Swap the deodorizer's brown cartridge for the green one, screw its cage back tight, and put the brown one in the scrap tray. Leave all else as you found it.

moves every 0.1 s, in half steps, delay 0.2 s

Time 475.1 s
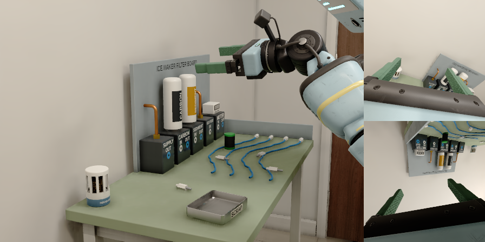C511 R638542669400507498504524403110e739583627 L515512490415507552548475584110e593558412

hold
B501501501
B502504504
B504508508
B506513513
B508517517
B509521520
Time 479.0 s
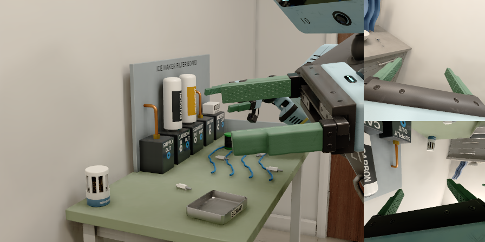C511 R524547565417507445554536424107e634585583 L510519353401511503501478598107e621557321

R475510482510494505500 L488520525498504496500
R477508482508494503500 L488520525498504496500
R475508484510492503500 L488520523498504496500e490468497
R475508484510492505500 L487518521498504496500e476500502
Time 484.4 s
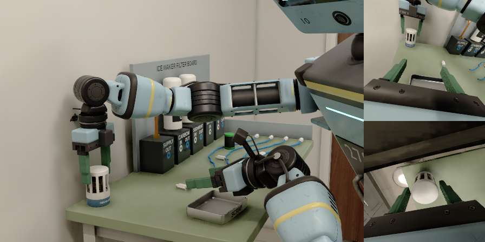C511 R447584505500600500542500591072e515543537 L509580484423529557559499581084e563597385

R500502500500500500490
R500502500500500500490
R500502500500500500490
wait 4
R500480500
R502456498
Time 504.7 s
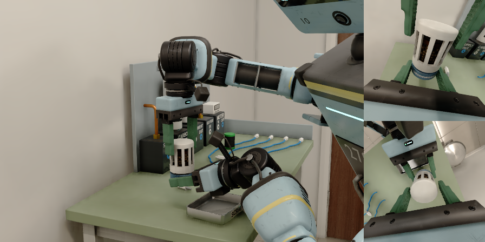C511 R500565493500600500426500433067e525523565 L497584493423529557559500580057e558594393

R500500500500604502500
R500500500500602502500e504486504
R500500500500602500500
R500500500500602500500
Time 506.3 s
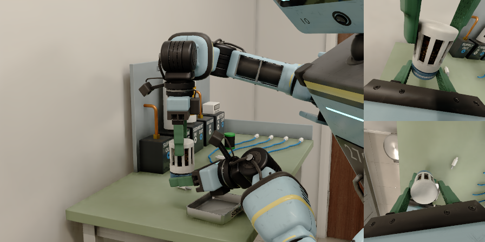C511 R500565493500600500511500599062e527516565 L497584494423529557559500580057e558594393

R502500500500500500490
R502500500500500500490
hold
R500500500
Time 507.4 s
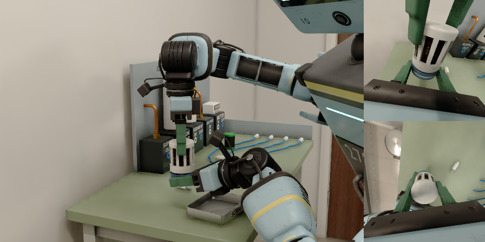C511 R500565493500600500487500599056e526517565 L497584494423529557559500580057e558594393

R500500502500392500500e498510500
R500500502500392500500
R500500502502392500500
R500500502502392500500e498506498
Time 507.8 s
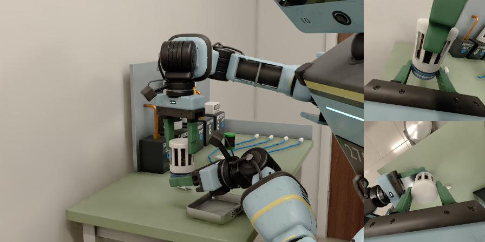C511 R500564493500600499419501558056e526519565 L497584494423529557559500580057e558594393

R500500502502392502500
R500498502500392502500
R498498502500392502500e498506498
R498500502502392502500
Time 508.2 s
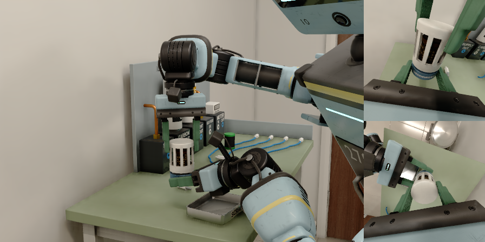C511 R500564493500600499402500480056e525521565 L497584494423529557559500580057e558594393

R498498502502392502500
R498498502500392502500e498508498
R498496502500392502500
R498496500500392502500e498504498
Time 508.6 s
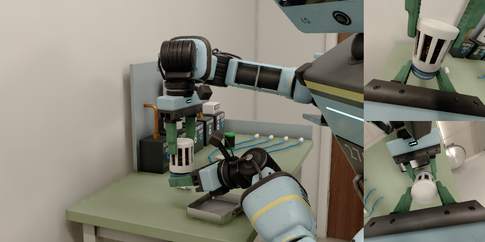C511 R500564493501600500447500415056e525524565 L497584494423529557559500581057e558594393

R498496500500392502500
R498496500498392502500e500500502
R498494500498392502500
R498494500498400502500
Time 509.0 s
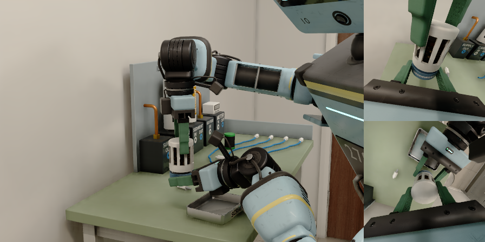C511 R500564493501600500526500403056e524525564 L497584493423529557559500581057e558594393

R498498500500436500500
hold
hold
hold
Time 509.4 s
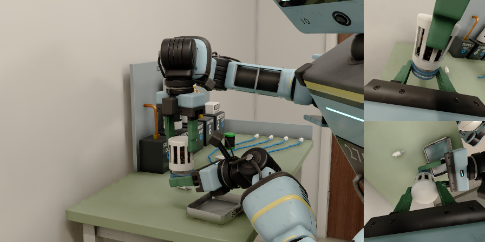C511 R500563493501600500575500434056e524526564 L497584493423529557559500581057e558594393

R500478500
R500454498
R500432500e506452496
R496424502500504500500e510436493
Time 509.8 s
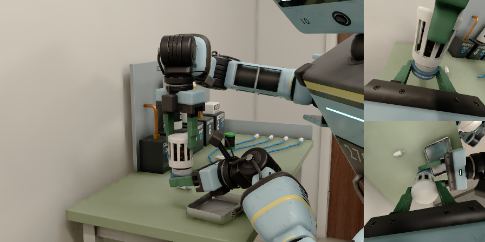C511 R500560493500600500575500434056e524526564 L497584494423529557559500580057e558594393

R487436509500520500500e510452497
R475462518500544500500e512462503
R458482531500572500500e515470511
R447494538500594502500e511482509
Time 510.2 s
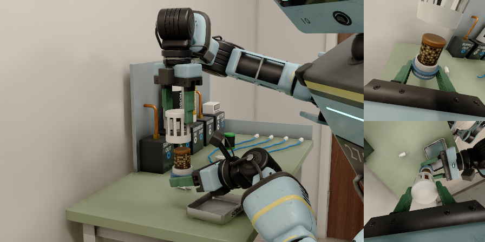C511 R498546495500600500567500426056e525515562 L497584493423529557559500580057e558594393

R447504538500602502500e507492508
R452508535502604502500e504496506
R460518531502604500500e502500504
R466528524500606500500e502502506
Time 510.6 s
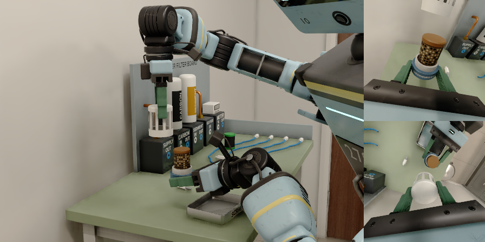C511 R487545503500600500504500400056e528511564 L497584494423529557559500580057e558594393

R473540518500606502500
R479552516502604502500
R487566511502604500500e499520508
R490572507500604500500e501518510
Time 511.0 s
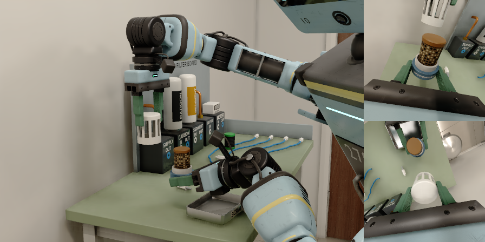C511 R480552508500600500431500428056e528511566 L497584494423529557559500580057e558594393

R496574502500604502500e499526510
R500576502500606502500e497536510
R502576500500606500500e496532506
R500574500500600500500
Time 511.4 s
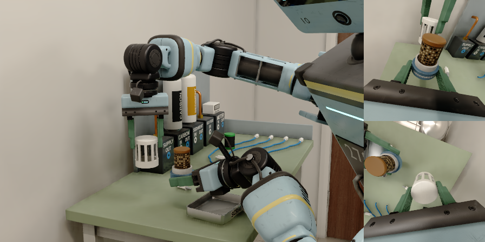C511 R478568509500600500400500499056e528516567 L497584494423529557559500580057e558594393

R500568500500578500500
R500562500500552500500
R500546500500526500500
R502528500
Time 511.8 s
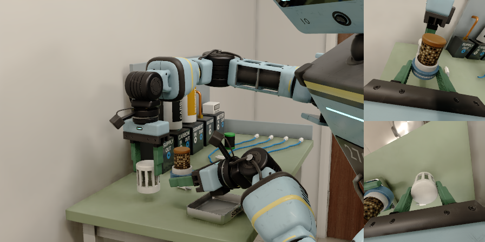C511 R478584509500600500420500560056e527523568 L497584494423529557559500580057e558594393

R502512500
R500504502
R500504502500500500500
hold
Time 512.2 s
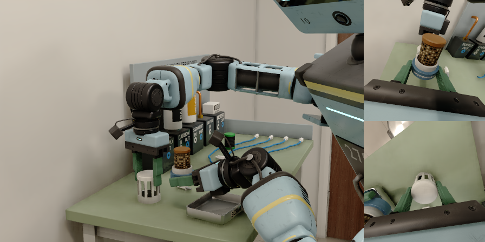C511 R478589509500600500425500566056e526527568 L497584494423529557559500580057e558594393

R500500500
hold
hold
hold
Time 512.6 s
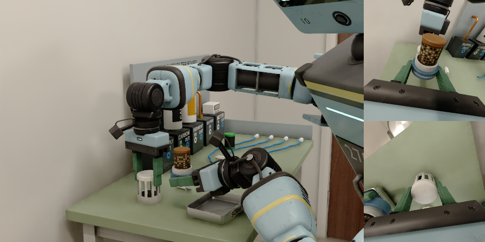C511 R478589509500600500425500566056e527527569 L497584494423529557559500580057e558594393

R500500500500500500516
hold
hold
hold
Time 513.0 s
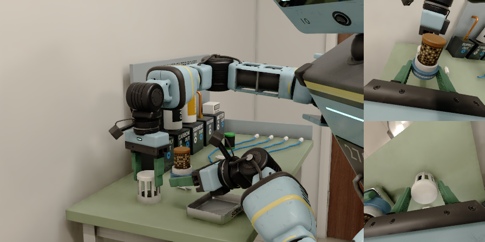C511 R478589509500600500425500566071e526527568 L497584494423529557559500580057e558594393

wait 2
R500484500
R498462500500500500497
R498434498494500504500
R498414496489500509497
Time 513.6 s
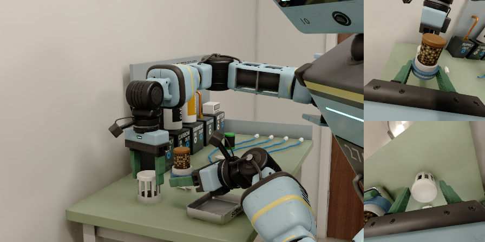C511 R478587509500600500425500566071e526526569 L497584494423529557559500580057e558594393

R502404496485500513500e522462523
R507406491483500515500
R525422482481500515500
R544446475481500515496
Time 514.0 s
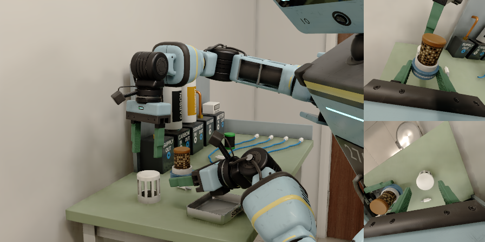C511 R478568508492599491425500566066e530520572 L497584494423529557559500580057e558594393

R566468465483500515500
R581486458483500515500
R573504459483500513500
R556520464485500509500
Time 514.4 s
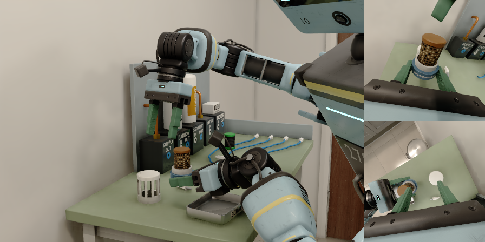C511 R490557502480595478425499566062e536517580 L497584494423529557559500580057e558594393

R530542470492500505500e500512504
R508554477498500502497e492510495
R497548484
R495536490
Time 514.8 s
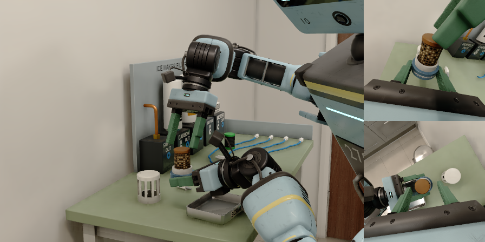C511 R500564494473592470425500566062e539520583 L497584494423529557559500580057e558594393

R496520494
hold
R500500500
R500500500500498500460
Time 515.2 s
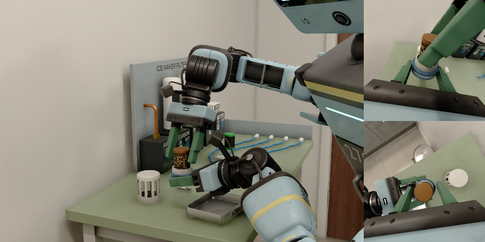C511 R499570492473592470425500566059e537522582 L497584494423529557559500580057e558594393

R500500500500498500460
R500500500500500500460
R500500500500500500461
hold
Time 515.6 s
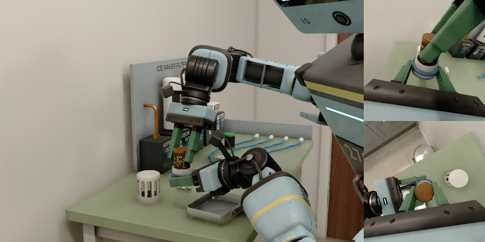C511 R499570492474592470424500566038e537522582 L497584494423529557559500580057e558594393

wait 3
R500480502
R498460504500502500500
R495452514500506500500
R490458531500512500500
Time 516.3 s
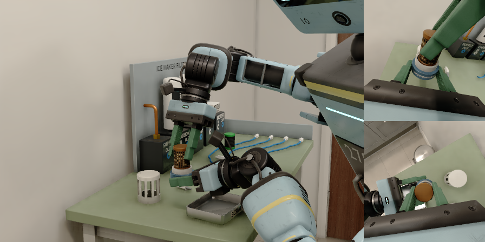C511 R499567492474592470425500566038e537522582 L497584494423529557559500580057e558594393

R480478558500524500500
R470498580500534500500e539508539
R465510597500538500500e547508543
R463512607500542500500
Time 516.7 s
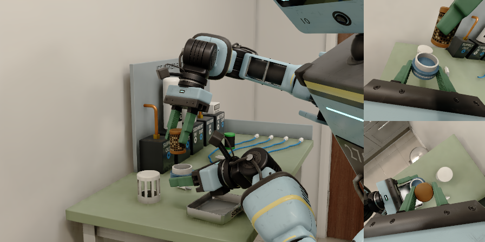C511 R495560502470592474434500575038e541520585 L497584493423529557559500580057e558594393

R464516609500546500500
R465522605502546500500
R470540588502546500500
R477562570502548500500
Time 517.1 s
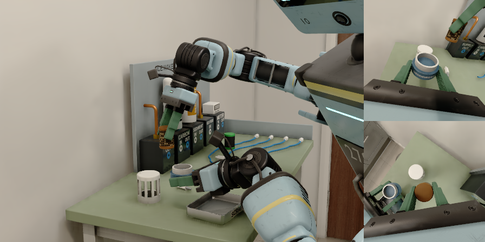C511 R487564525463592484462501592038e551524594 L497584494423529557559500580057e558594393

R487584545502548500500
R494598523500544502500e490520497
R499592508500532502500e487516493
R502574502500518500500
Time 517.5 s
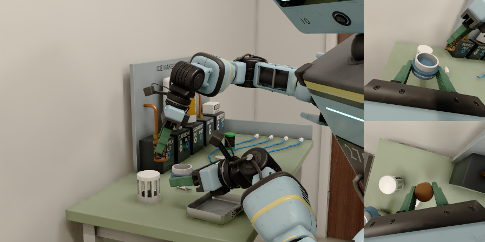C511 R483579538461592499497500600038e555529597 L497584494423529557559500580057e558594393

R502550500500508500500
R500528500
R500512500
hold
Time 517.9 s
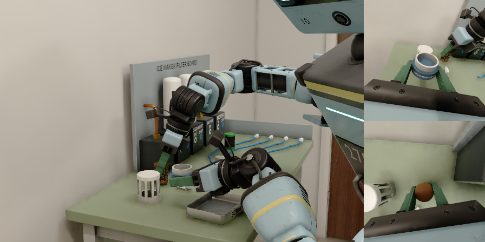C511 R483593539460592504510500600038e553532596 L497584494423529557559500580057e558594393

hold
R500500500500500500500
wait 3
R500500500500500500516
hold
hold
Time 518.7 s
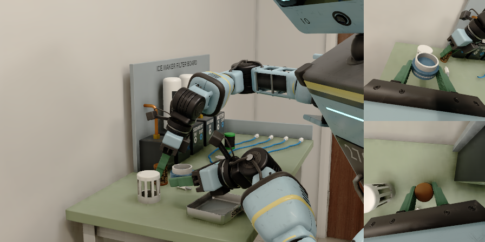C511 R483593539459591504510500600038e553533596 L497584494423529557559500580057e558594393

hold
hold
hold
R508482499500500498500
R518460499500500498503
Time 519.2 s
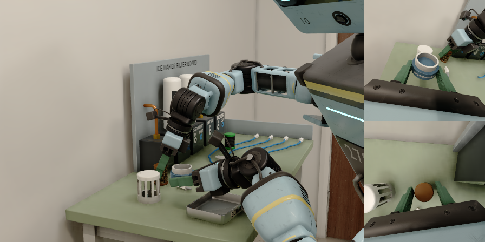C511 R483593539459591504510500600054e553533596 L497584494423529557559500580057e558594393

R528440504
R537430515500502500500
R547440541500512500500
R555456566500524500500
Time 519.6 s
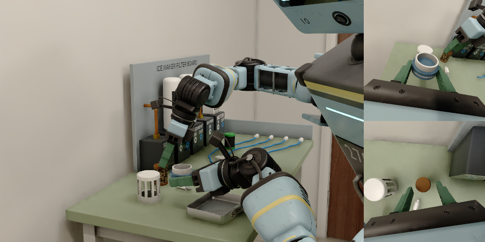C511 R488584539460592504510500600057e555531598 L497584494423529557559500580057e558594393

R558470586500530500500
R561476596500532498503
R563480598500536498500
R563484600502540500500
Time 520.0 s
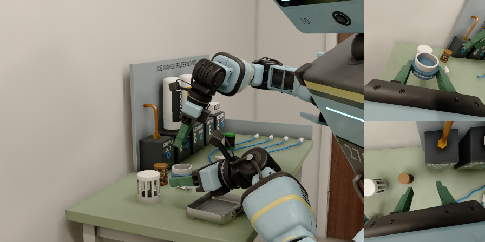C511 R500575555461591511527500596057e570532605 L497584494423529557559500580057e558594393

R563490600502538500500e591530512
R563496600500536500503e593536505
R563502600500534500500e590534500
R565506600502534500500e588528494
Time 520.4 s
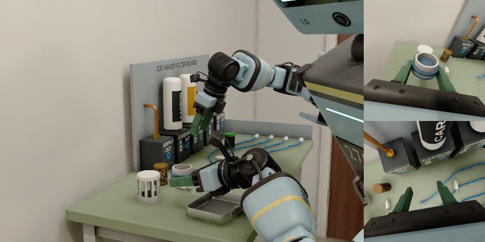C511 R514571577466591521553500585063e591537609 L497584493423529557559500580057e558594393

R565510600502532498500e586528490
R563510598500530500500e581526484
R563514598500528500500e577522481
R563516596502526500503e571516479
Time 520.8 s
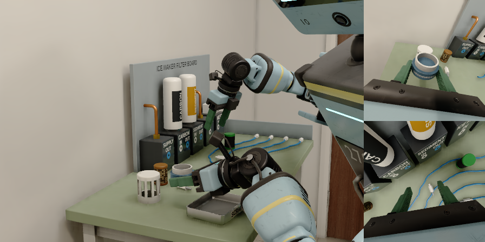C511 R528573598472592529572500569063e610544608 L497584494423529557559500580057e558594393

R561518590502524500500e561516478
R556518582502522500500e547512481
R542514561500518500500e531508486
R527508540500512500500e519508491
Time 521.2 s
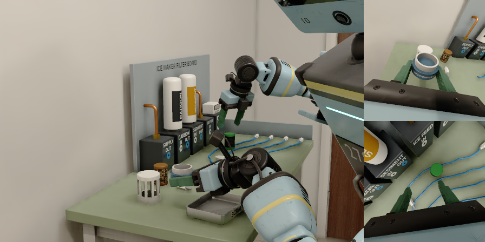C511 R542576619478591534584501554066e626549603 L497584494423529557559500580057e558594393

R511502519502506500500
hold
R500500500
hold
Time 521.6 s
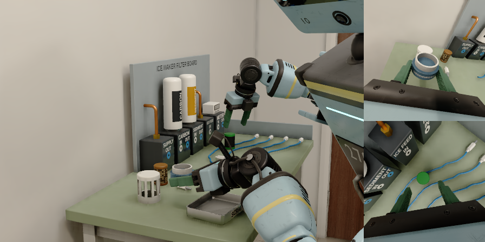C511 R547578626481591536588500547066e631550601 L497584494423529557559500580057e558594393

R498504502500500500497
R495518508
R489534517500500500494
R486552525
R484560529e490506503
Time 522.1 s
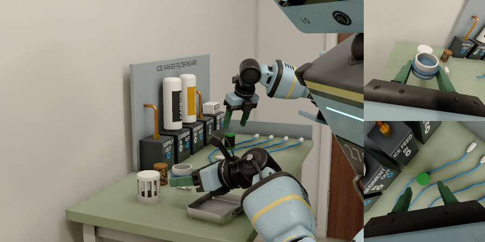C511 R546580627481591536588500547063e631550601 L497584493423529557559500580057e558594393

R486552523e488508503
R489536517e490506503
R497518508e496504500
R500506502500500500497
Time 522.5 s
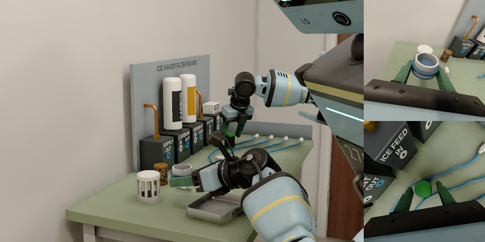C511 R543591633481591536588500547056e629551602 L497584494423529557559500580057e558594393

hold
hold
hold
R500498500
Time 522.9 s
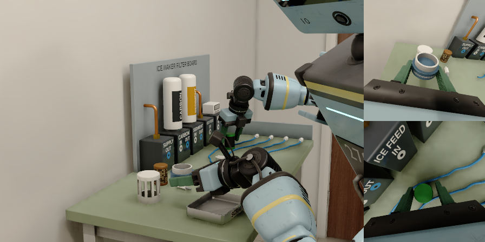C511 R542594634481591536588500547053e629551602 L497584494423529557559500580057e558594393

hold
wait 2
R500500500500500500460
R500500500500500500460
R500500500500500500460
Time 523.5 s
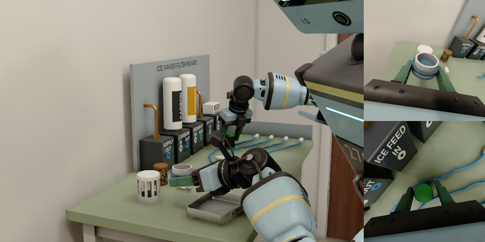C511 R542594634481591536588500547053e629551602 L497584494423529557559500580057e558594393

R500500500500500500490
R500500500500500500490
R500500500500500500490
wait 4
R500480500500498500500
R498456500500492500500
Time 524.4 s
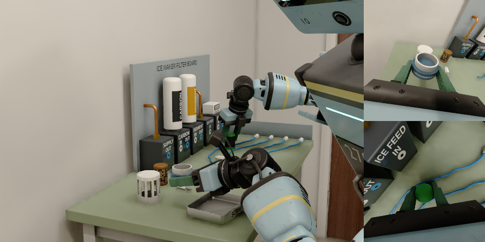C511 R542594634481591536588500547038e629551602 L497584494423529557559500580057e558594393

R498428498500482500500e500492502
R496406496500472500500e492490505
R493398490500466500500e488488507
R490402479500462500500e483484509
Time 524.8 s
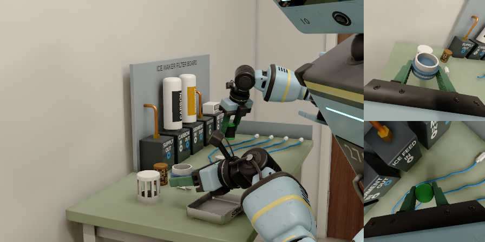C511 R542582633477591534583500556038e628550602 L497584494423529557559500580057e558594393

R483420453500458500500e479486510
R475442430500458500500e480496507
R470466410500462500500e476498508
R465486396498464500500e474496508
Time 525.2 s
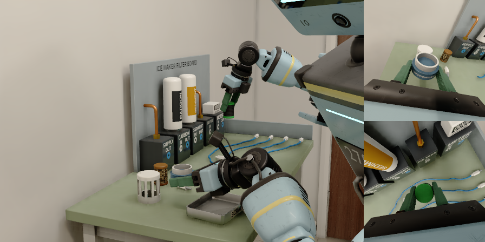C511 R539562626468591526563500578038e625547604 L497584494423529557559500580057e558595393

R464498390498464500500e475496510
R464498388498464500500e465488511
R466500386498464500500e457492511
R464498388500464500500e449482512
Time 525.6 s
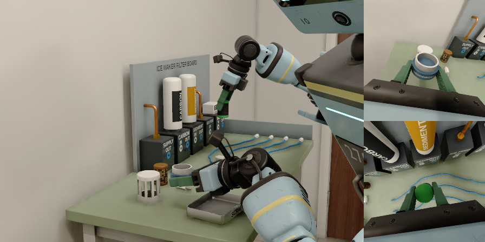C511 R532560603463591516539500592038e620546606 L497585494423529557559500580057e558594393

R466502388500464500500e445484512
R466500388498464500500e437480511
R466500390498464500500
R466500388498464500500
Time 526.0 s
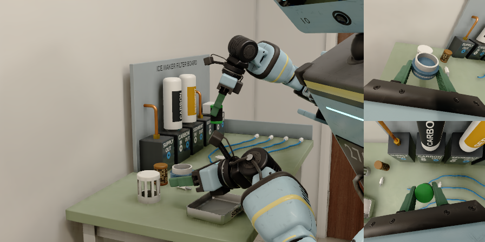C511 R524559579460591506513499599038e609543608 L497584494423529557559500581057e558594393

R466500388498464500500
R466500390500464500500
R468500388500464500500
R468500388498464500500
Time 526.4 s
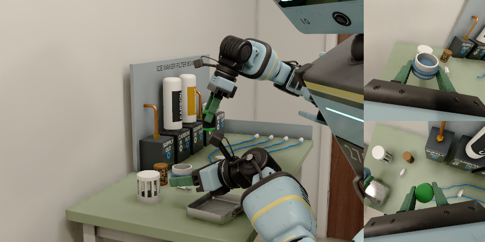C511 R517559554460591494485500599038e592536609 L497584494423529557559500581057e558594393

R468500390498464500500
R468500390500464500500e403464461
R468500390500464502500
R468498392498464502500
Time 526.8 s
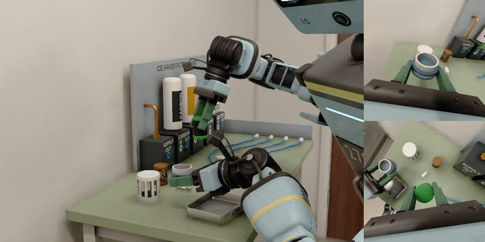C511 R510559530463592483459500591038e570530604 L497584494423529557559500581057e558594393

R468500392498464500500
R468500394498466500500
R473508408500470500500
R479516427500474502500e450492451
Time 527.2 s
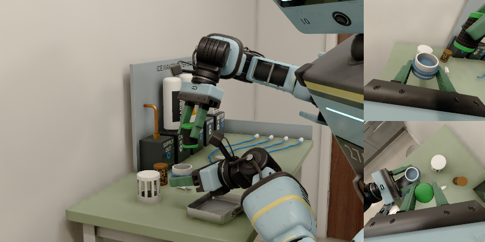C511 R503559506469592474436500577038e549523593 L497584494423529557559500581057e558594393

R487524457
R495526484498496500500
R500520498
hold
